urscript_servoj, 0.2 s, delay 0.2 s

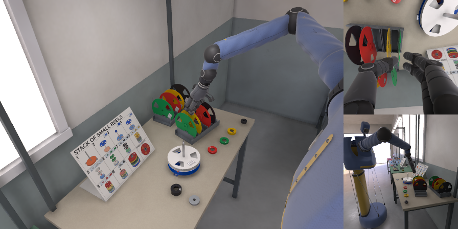R joints 107 62 -117 117 -64 -16 64, 743 -415 245, 34 -3 -94, 22 97 5, 11, tips 0 -18 177, 15 16 178, -15 16 178. Torso joints 840. Base. Camera 208 611 1040, 45 -68 -58, -85 -52 -4
servoj([1.8704, 1.0894, -2.0503, 2.0353, -1.1253, -0.2706, 1.1249])
rq_move(236)
set_thumb([0.000, -0.018, 0.177])
set_index([0.015, 0.016, 0.178])
set_middle([-0.015, 0.016, 0.178])
set_torso([0.840])
set_base([0.000, 0.000, 0.0000])

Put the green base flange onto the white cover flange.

servoj([1.8490, 1.0835, -2.0524, 2.0181, -1.1064, -0.2809, 1.1119])
rq_move(235)
set_middle([-0.015, 0.017, 0.178])
